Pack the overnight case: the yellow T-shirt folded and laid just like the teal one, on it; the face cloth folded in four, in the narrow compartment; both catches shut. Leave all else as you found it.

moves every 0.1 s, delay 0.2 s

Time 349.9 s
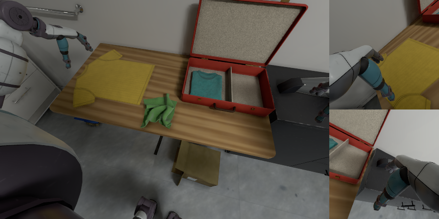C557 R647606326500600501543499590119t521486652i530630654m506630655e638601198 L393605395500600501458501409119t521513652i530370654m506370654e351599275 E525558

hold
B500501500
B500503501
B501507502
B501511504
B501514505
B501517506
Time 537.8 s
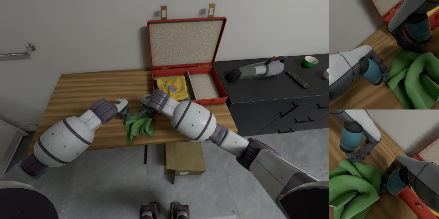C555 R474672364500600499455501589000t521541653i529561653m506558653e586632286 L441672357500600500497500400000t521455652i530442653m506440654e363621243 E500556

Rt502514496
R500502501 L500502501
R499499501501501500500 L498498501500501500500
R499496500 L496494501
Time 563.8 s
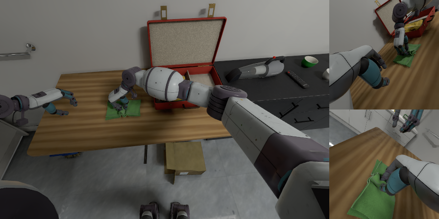C555 R432671371502600500401502489005t521540653i530565655m506566654e554599326 L377639348510598518454521414035t521470653i530415655m506414654e326546219 E500556

hold
hold
R501501500
R501496500
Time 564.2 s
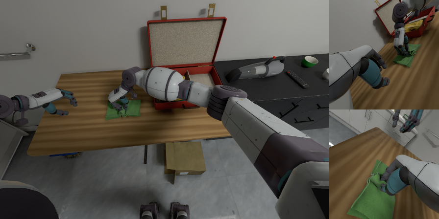C555 R432671371502600500401502489005t521540653i530565655m506566654e554599326 L377639348510598518454521414035t521470653i530415655m506414654e326546219 E500556

R501492500
R501487500500500501500t501515496e505493504
R501484500
R501482500
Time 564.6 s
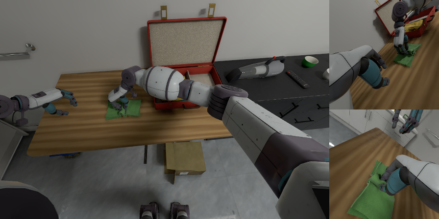C556 R432669371502600500401502489004t521541653i530565655m506566654e555598326 L378639348510598518454521414035t521470653i530415655m506414654e326546219 E500556

R500482499t501515496i499490496
R499480500499500501500
R499480500i499489496
R500480500500501500500
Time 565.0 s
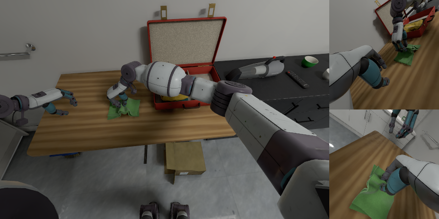C555 R432662371501600500401501489004t521541653i530565655m506566654e557595328 L377639348510598518454521414035t521470653i530415655m506414654e326546219 E500556

R501479499500501500500m500495498
R501479500t502516495
R501480501499501500500e505489506
R501481500m501495498e505488506
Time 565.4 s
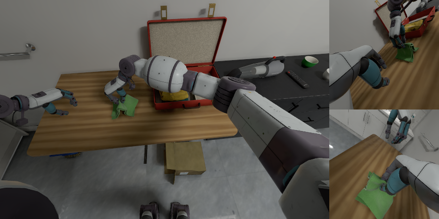C556 R432653371500600500401500489004t521541653i529565655m506566654e559592329 L378639348510598518454521414035t521470653i530415655m506414654e326546219 E500556

R502482500500501500500
R501481500500501500500
R501483500
R501485500
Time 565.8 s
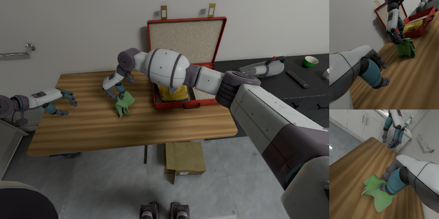C556 R433644371500600500400500491004t521541653i529565655m506566655e561587331 L378639348510598518454521414035t521470653i530415655m506414654e326546218 E500556

R501487500
R501489500500501500500
R501494500
hold
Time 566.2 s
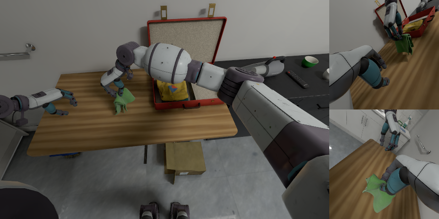C556 R433638371500600500400500491004t521541653i529565655m506566655e562585333 L378639348510598518454521414035t521470653i530415655m506414654e326546219 E500556

R500500500
hold
hold
hold
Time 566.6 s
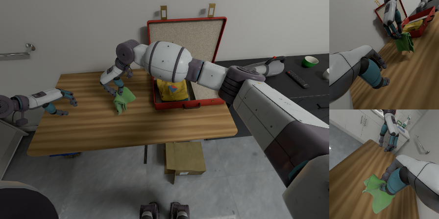C556 R433636371500600500400500492004t521541653i529565655m506566655e562584333 L377639348510598518454521414035t521470653i530415655m506414654e326546219 E500556

hold
hold
hold
hold
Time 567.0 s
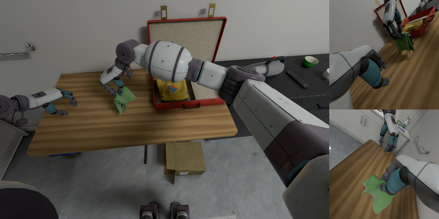C556 R433636371500600500400500492004t521541653i529565655m506566655e562584333 L377639348510598518454521414035t521470653i530415655m506414654e326546219 E500556

hold
hold
hold
hold
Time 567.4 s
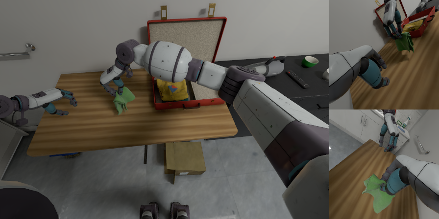C556 R433636371500600500400500492004t521541653i529565655m506566655e562584333 L378639348510598518454521414035t521470653i530415655m506414654e326546219 E500556

hold
hold
hold
hold
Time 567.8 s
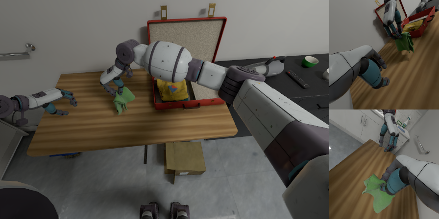C556 R433636371500600500400500492004t521541653i529565655m506566655e562584333 L377639348510598518454521414035t521470653i530415655m506414654e326546219 E500556

hold
hold
hold
hold
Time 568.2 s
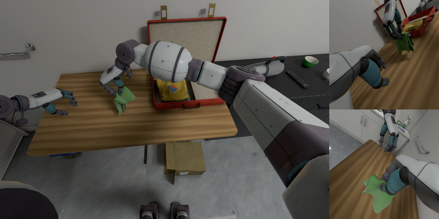C556 R433636371500600500400500492004t521541653i529565655m506566655e562584333 L377639348510598518454521414035t521470653i530415655m506414654e326546219 E500556

hold
hold
hold
hold
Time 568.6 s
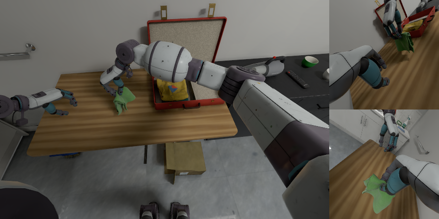C556 R433636371500600500400500492004t521541653i529565655m506566655e562584333 L378639348510598518454521414035t521470653i530415655m506414654e326546219 E500556

hold
R505495501500502500500
R510490503500504500500
R514485505500506500500
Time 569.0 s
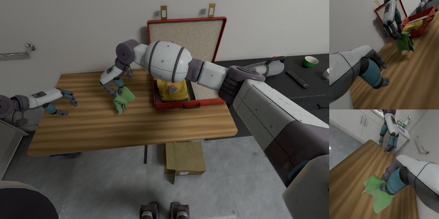C556 R433636371500600500400500492004t521541653i529565655m506566655e562584333 L377639348510598518454521414035t521470653i530415655m506414654e326546219 E500556

R515485504500507500500
R516484504500507500500
R517484505500507500500
R518483506500508500500e519489501
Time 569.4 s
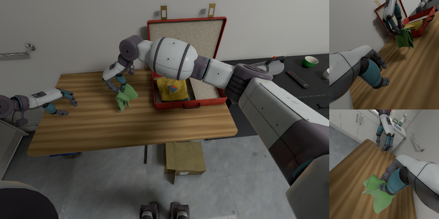C556 R438631373500600500400500500004t521541653i529565655m506566655e568582333 L377639348510598518454521414035t521470653i530415655m506414654e326546219 E500556

R519484506500508500500
R521486506500508500500
R523490505500509500500i500489496
R525492506500510499500
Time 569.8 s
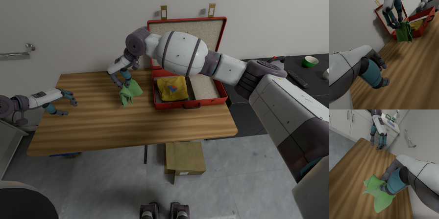C556 R446624375500600500401500511004t520542653i529565655m506566655e576578333 L378639348510598518454521414035t521470653i530415655m506414654e326546219 E500556

R526495506499510499500
R527497506499510499500
R529497506500510499500
R530496507500510499500e526494492
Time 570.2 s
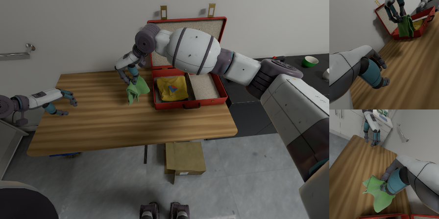C556 R456621377500600500403500524003t520542653i530565655m506566655e586577331 L377639348510598518454521414035t521470653i530415655m506414654e326546219 E500556

R531496507500511499500e526494491
R533497507499511499500e526495490
R534498506499511499500e526497489
R536498507500511499500e527496488
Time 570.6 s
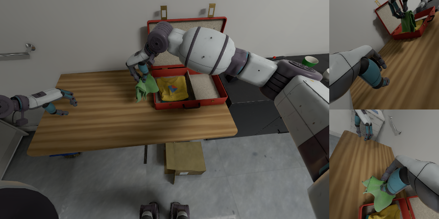C556 R468619380501600499408501538003t520542653i530564655m506566655e596575328 L378639348510598518454521414035t521470653i530415655m506414654e326546219 E500556

R536498507500511499500
R537498508499512499500
R537498507499512499500
R538499507500512498500
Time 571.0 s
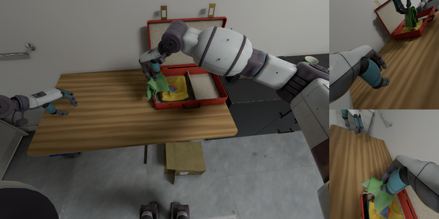C556 R483618383502600498415502553003t519542653i530564655m506566655e607574322 L378639348510598518454521414035t521470653i530415655m506414654e326546219 E500556

R538499507500512498500
R538499508499512499500
R538499508499512499500e523493485
R538499507499512499500e522492486
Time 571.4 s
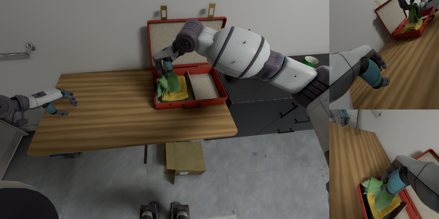C556 R499618386503600497425504566003t518542653i530564655m506566655e617573316 L378639348510598518454521414035t521470653i530415655m506414654e326546219 E500556

R538499507499512499500e520493486
R538501507498512498500e519495486
R539500508498511498500e518494486
R540501507498511498500t505516496e517494486
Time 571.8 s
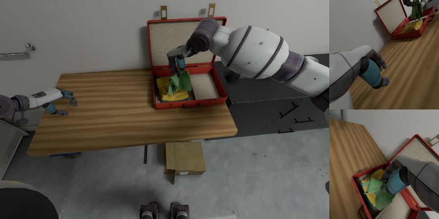C556 R515618389503600495438506578003t518542653i530564655m506566655e626570310 L378639348510598518454521414035t521470653i530415655m506414654e326546219 E500556

R540502507498511498500e517495486
R540502507498510498500e516495486
R539502507498510499500i499490496m500494497e514495487
R538502507498510499500e513494487
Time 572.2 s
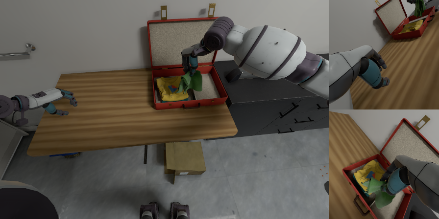C556 R531618391504600491452509587003t517542653i530564654m506566655e634568304 L377639348510598518454521414035t521470653i530415655m506414654e326546219 E500556

R536503506497511498500
R534504506497510498500
R531504506498510499500
R529504506498510499500
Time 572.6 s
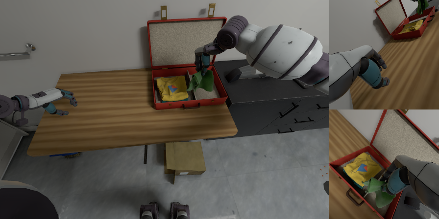C555 R547619394504599487465513593002t517542653i530563654m506566655e639566299 L377639348510598518454521414035t521470653i530415655m506414654e326546219 E500556

R526504506498509498500
R524507507497508498500
R521511507497506499500
R519518507496505499500
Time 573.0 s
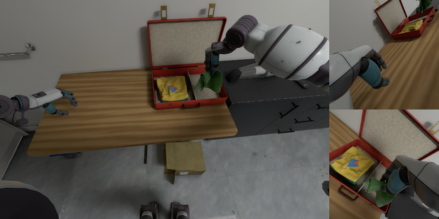C556 R559621397503599483478517596002t517542653i530563654m505566655e642565296 L377639348510598518454521414035t521470653i530415655m506414654e326546219 E500556

R517523507496504499500e497503503
R512526507495504499500e494504505
R507525508496503499500e492506507
R502523508497502499500
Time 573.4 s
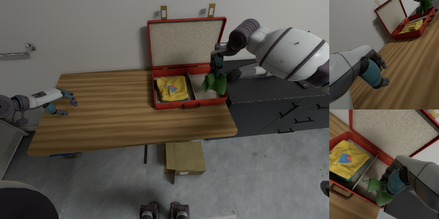C555 R567628399503597477486523596002t517542653i530563654m505566655e641567296 L377639348510598518454521414035t521470653i530415655m506414654e326546219 E500556

R500523507498501499500
R499519508498500499500
R499518508498500499500
R498518508
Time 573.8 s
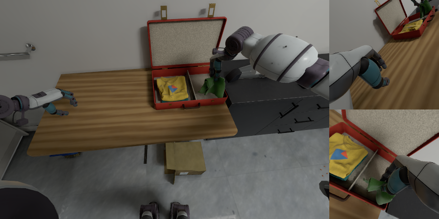C556 R569638402503596472489528595002t517542653i530563654m506566655e638570299 L377639348510598518454521414035t521470653i530415655m506414654e326546219 E500556

R499516507499500500500
R499510505
hold
hold
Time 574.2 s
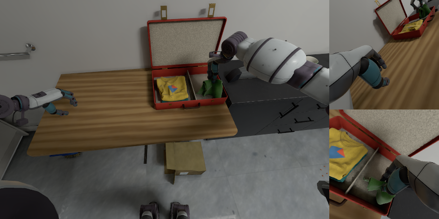C556 R569645405504595470489531595002t517542653i530563654m506566655e634573302 L377639348510598518454521414035t521470653i530415655m506414654e326546219 E500556

hold
hold
hold
hold
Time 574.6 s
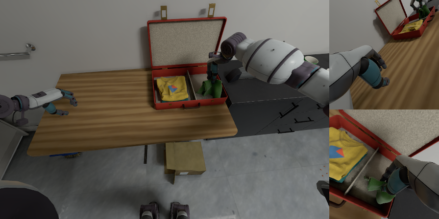C555 R569646406504595469489531595002t517542653i530563654m506566655e633573302 L377639348510598518454521414035t521470653i530415655m506414654e326546219 E500556

hold
hold
R500501503
R499503506499500500500
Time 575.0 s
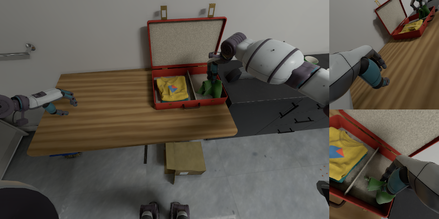C556 R569646406504595470489531595002t517542653i530563654m506566655e633573302 L378639348510598518454521414035t521470653i530415655m506414654e326546219 E500556

R498504509
R498505511
R499506512
R499507512499500499500
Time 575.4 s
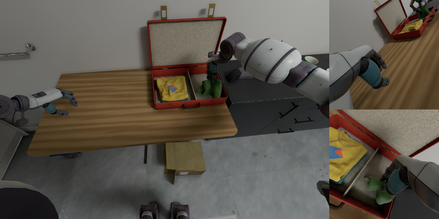C555 R569647408503595469489532594002t517542653i530563654m506566655e631574304 L377639348510598518454521414035t521470653i530415655m506414654e326546219 E500556

R498507512
R498508513
R498510513500500500500
R498510513499500500500
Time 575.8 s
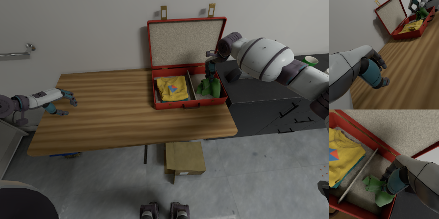C555 R568650413504594467489533594002t517542653i530563654m506566655e627575308 L377639348510598518454521414035t521470653i530415655m506414654e326546219 E500556

R499510513e487501510
R498511513e488501510
R499512512
R499513510
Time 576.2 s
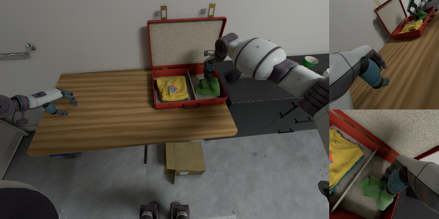C556 R567654418504594466489534593002t517542653i530563654m506565655e621577312 L377639348510598518454521414035t521470653i530415655m506414654e326546219 E500556

R500510510
R498510509500500500500
R498511507
R499510507
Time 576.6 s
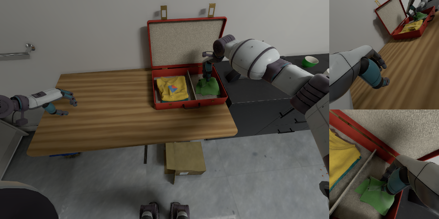C556 R567658423504594466489534593002t517542653i530563654m506565655e616578315 L377639348510598518454521414035t521470653i530415655m506414654e326546218 E500556

R500509506
R500507505
R500504503
hold
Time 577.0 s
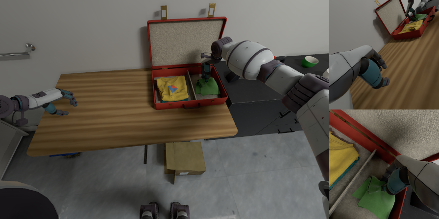C556 R567663426504594466489535593002t517542653i530563654m506565654e612580317 L378639348510598518454521414035t521470653i530415655m506414654e326546219 E500556

hold
hold
R500501501500502500500
R499501502500503500500
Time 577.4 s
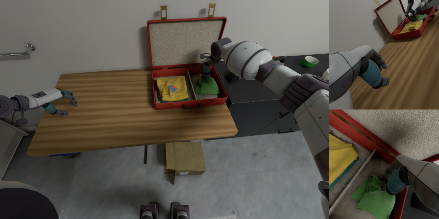C556 R566664426504594466489534593002t517542653i530563654m506565655e611580317 L377639348510598518454521414035t521470653i530415655m506414654e326546219 E500556

R498502502500504500500
R498501502499505500500
R498502502499505500500
R498502502499505499500
